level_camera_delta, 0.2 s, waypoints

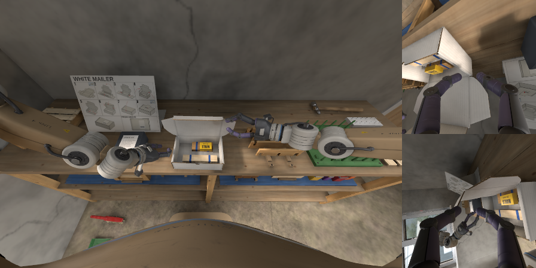R 112 398 351, -85 28 44, 23 96 -18, 28, tips 0 -23 146, 0 21 146. L -164 508 312, 30 71 63, -91 0 42, 28, tips 0 23 146, 0 -22 146. Base. Head 0 52. Camera 616, 0 79 61, 100 0 0

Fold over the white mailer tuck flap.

R524502500488503502499t500502500i500500500 L480480514506521496499t500500500i500500500 B500500500
